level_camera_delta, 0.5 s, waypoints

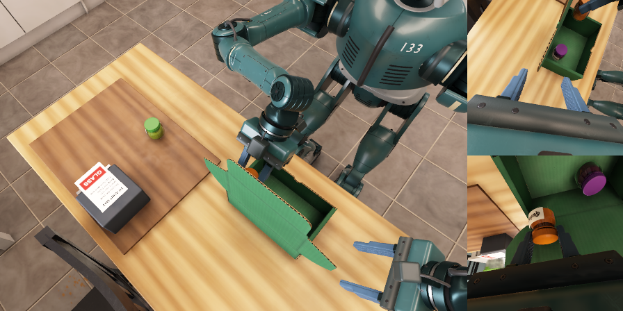R 10 598 258, -37 83 -42, 75 0 -66, 41. L 189 550 67, -55 78 30, 48 0 88, 62. Base. Camera 741, -4 89 46, 100 4 0

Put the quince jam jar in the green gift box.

R525499475499504500490 L500500500500500500500 B500500500
